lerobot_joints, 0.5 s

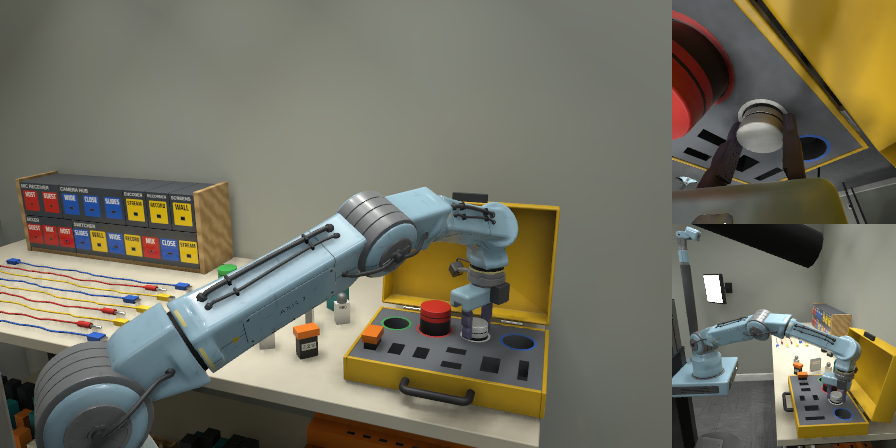R joints 40 66 26 46 -51 87 75, 660 -358 64, 0 0 -100, 86 -51 0, 43. Torso joints 490. Base. Camera -336 -465 544, 89 37 -27, 38 -93 -2
{"j1.pos": 39.7, "j2.pos": 65.6, "j3.pos": 26.4, "j4.pos": 45.7, "j5.pos": -50.7, "j6.pos": 86.7, "j7.pos": 75.3, "grip.pos": 59, "t1.pos": 490.4, "forward.pos": 0.0, "left.pos": 0.0, "turn_left.pos": 0.0}

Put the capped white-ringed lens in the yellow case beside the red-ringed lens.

{"j1.pos": 39.7, "j2.pos": 65.6, "j3.pos": 26.4, "j4.pos": 45.8, "j5.pos": -50.5, "j6.pos": 86.6, "j7.pos": 75.3, "grip.pos": 80, "t1.pos": 490.5, "forward.pos": 0.0, "left.pos": 0.0, "turn_left.pos": 0.0}
